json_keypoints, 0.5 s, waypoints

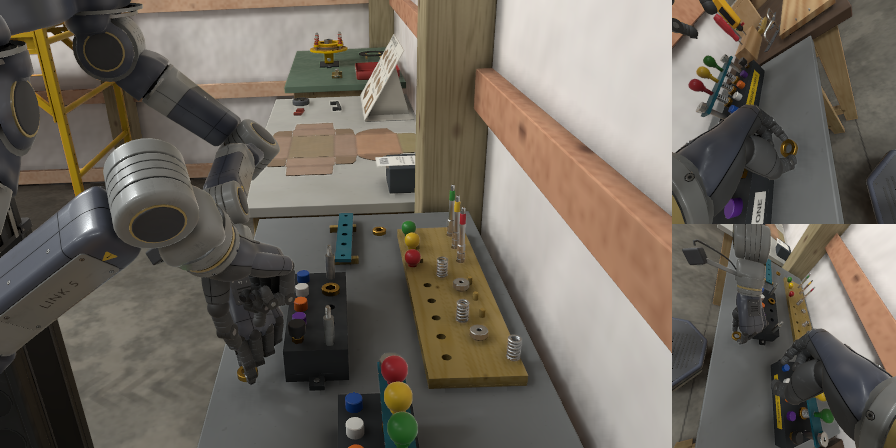R 363 -294 212, 0 0 -100, 47 88 0, 17, tips 15 24 124, 15 69 125, 7 43 74, -10 40 66, -21 39 59. L 325 -152 42, 0 0 -100, -40 92 0, 14, tips 15 -26 124, 15 -66 125, 6 -44 66, -10 -41 58, -21 -40 53. Base. Camera 481 -848 598, -2 90 -43, 100 1 -4
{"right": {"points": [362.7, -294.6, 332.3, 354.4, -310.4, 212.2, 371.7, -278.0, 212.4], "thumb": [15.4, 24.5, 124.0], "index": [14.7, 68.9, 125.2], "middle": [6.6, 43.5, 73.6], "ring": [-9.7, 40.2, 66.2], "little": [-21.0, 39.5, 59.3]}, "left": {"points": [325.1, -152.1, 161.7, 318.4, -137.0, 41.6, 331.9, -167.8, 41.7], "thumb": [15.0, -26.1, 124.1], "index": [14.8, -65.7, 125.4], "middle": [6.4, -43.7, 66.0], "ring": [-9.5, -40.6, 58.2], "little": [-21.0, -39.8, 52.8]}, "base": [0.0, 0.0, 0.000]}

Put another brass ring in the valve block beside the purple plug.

{"right": {"points": [362.4, -294.3, 332.4, 354.1, -310.3, 212.3, 371.5, -277.6, 212.5], "thumb": [15.8, 24.3, 124.0], "index": [15.0, 69.0, 125.2], "middle": [6.5, 43.3, 73.8], "little": [-20.7, 39.5, 59.4]}, "left": {"points": [380.8, -113.4, 245.2, 375.8, -105.3, 125.2, 386.1, -122.6, 125.3], "thumb": [16.1, -38.5, 120.9], "index": [16.5, -53.5, 122.2], "middle": [6.4, -44.7, 63.6], "ring": [-10.5, -41.7, 56.8], "little": [-21.1, -40.8, 51.5]}}
